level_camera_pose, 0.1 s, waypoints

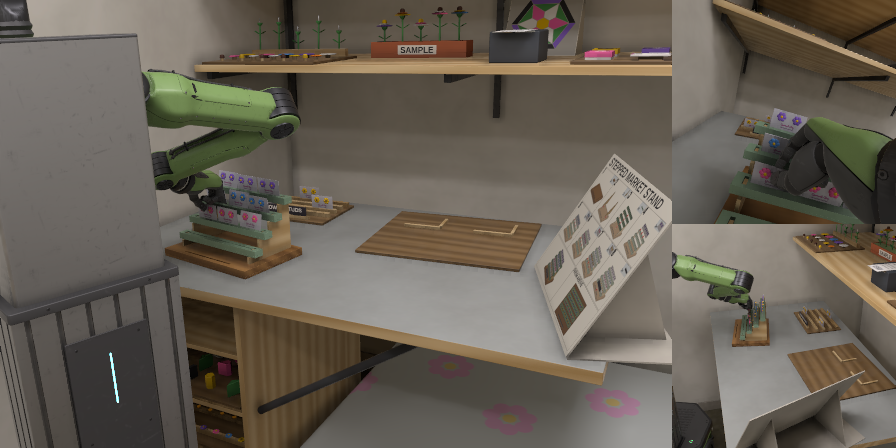R -336 437 1584, -1 87 49, 69 -35 63, 0, tips 20 37 124, 21 56 125, 6 34 78, -10 33 67. Base. Camera 559, -1 30 95, 100 3 0
R416609646499587549569465563000t500500500i500500500m500500500r500500500 B500500500

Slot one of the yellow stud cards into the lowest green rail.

R418608648502587550569463562000 B500500501
